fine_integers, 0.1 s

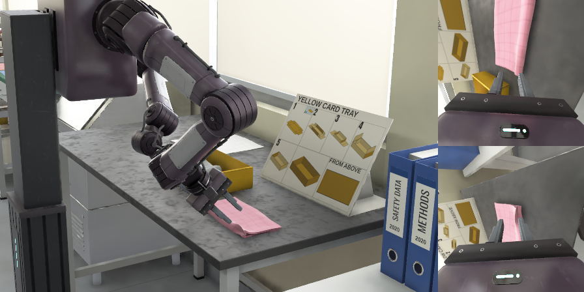R 343 -193 869, 69 0 -72, -72 0 -69, 32. L 341 25 871, 69 0 -72, -72 0 -69, 32. Base. Camera -441 -1641 1523, 44 85 -28, 89 -46 0
34270,-19342,86948,-17752,17701,-7134,3158,34146,2531,87080,-17732,17730,-7114,3152,0,0,0

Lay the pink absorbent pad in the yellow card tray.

34112,-19280,87257,-17721,17695,-7179,3158,33931,2528,87313,-17717,17706,-7126,3152,2,-1,1
